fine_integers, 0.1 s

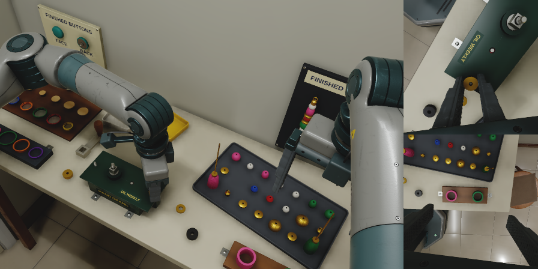R 523 -474 292, 0 0 -100, 0 -100 0, 128. L 496 -144 59, -1 -1 -100, 67 75 -1, 24. Camera 136 -456 822, 57 32 -76, 55 -83 7
52302,-47450,29238,-31406,-3,38,12800,49624,-14432,5855,-11186,-29325,118,2402

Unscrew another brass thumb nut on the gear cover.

52292,-47455,29237,-31416,-3,23,12800,49626,-14439,5957,-2260,-31288,-16,0
